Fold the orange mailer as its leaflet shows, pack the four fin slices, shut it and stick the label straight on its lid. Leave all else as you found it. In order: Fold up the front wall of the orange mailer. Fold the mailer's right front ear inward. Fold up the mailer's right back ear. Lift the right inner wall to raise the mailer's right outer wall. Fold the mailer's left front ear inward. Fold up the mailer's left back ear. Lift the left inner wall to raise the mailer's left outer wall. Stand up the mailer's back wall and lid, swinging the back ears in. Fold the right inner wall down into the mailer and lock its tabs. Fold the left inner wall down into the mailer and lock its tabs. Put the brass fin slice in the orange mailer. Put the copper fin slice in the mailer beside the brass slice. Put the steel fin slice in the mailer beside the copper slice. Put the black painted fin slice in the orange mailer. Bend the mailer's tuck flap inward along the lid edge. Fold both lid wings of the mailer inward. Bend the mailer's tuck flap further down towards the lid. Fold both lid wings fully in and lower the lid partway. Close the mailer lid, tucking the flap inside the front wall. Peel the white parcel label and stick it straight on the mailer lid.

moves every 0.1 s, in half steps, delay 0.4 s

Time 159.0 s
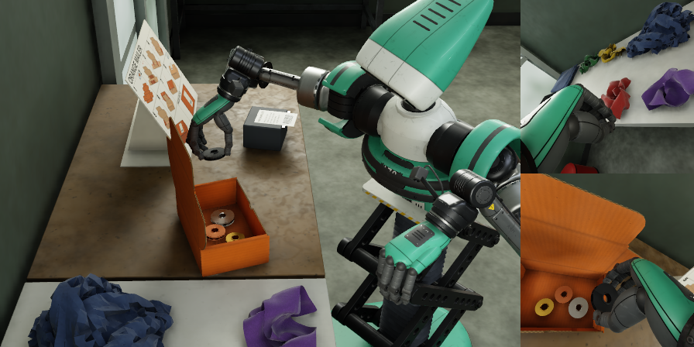C534 R472708579514598485401514498046t515517624i522577626m504579625r487571621l473573609e486693664 L555703466485598491585517550000t515456624i521446626m504450625r488449622l472447609e643719484

R514548428507480512500
R500546463502490506500
R495530489
R496512498498500501500
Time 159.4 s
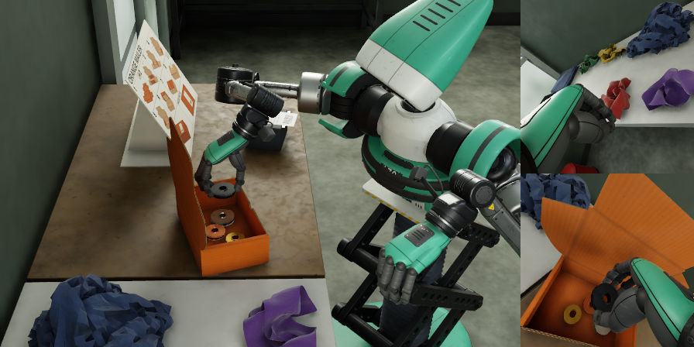C534 R479718556503600496403502476046t515517624i522577626m504579625r487571621l473573609e481695642 L555702466485598491585517550000t515456624i521446626m504450625r488449622l472447609e642719484

hold
hold
R500524500i499487498r501499500
R497552500
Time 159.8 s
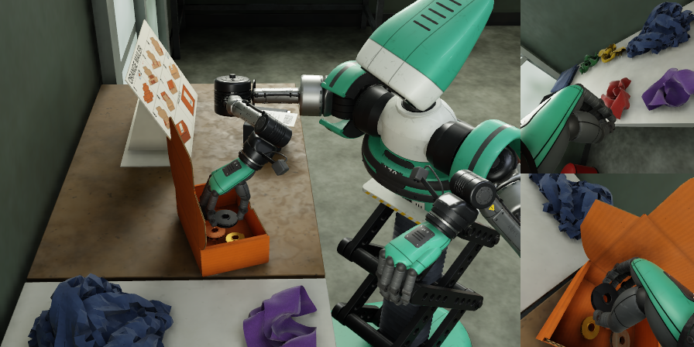C534 R480727546497600499406497467046t515517624i522577626m504579625r487571621l473573609e480697634 L555702465485598491585517550000t515456624i521446626m504450625r488449622l472447609e643719484

R493570500
R490572497
R493562498
R496546498e501512504
